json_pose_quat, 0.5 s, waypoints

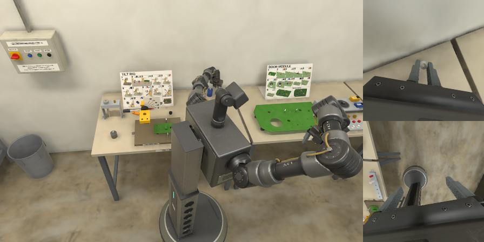R 410 -284 492, 0 0 -100, 0 -100 0, 110. L 559 802 54, 37 35 -86, 65 -76 -3, 18. Base. Camera -437 -650 1341, 29 64 -71, 92 -39 3
{"right": {"position": [0.410, -0.284, 0.492], "rotation": [0.001, -1.000, 0.000, 0.000], "gripper": 0.110}, "left": {"position": [0.559, 0.802, 0.054], "rotation": [0.104, -0.906, -0.330, -0.242], "gripper": 0.018}, "base": [0.000, 0.000, 0.000]}

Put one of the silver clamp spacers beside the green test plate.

{"right": {"position": [0.409, -0.285, 0.492]}, "left": {"position": [0.473, 0.767, 0.131], "rotation": [0.093, -0.977, -0.116, -0.153], "gripper": 0.010}}
